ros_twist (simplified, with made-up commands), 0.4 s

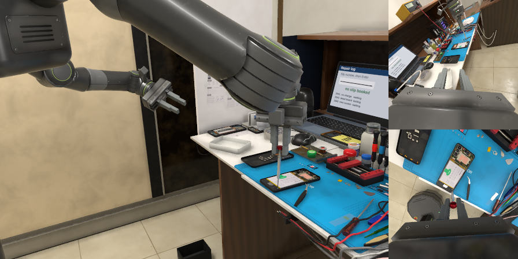R 364 -531 119, 0 0 -100, -19 -98 0, 15. L 563 -173 169, -18 -91 -37, -77 37 -53, 30. Camera -392 -607 428, 88 35 -31, 35 -93 -7

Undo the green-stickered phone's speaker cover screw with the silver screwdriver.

right_twist: {linear: {x: -0.004, y: 0.001, z: 0.012}, angular: {x: -0.01, y: -0.01, z: -1.55}}
right_gripper: {position: 0.000}
left_twist: {linear: {x: 0.000, y: 0.000, z: 0.000}, angular: {x: 0.00, y: 0.00, z: 0.00}}
left_gripper: {position: 0.030}
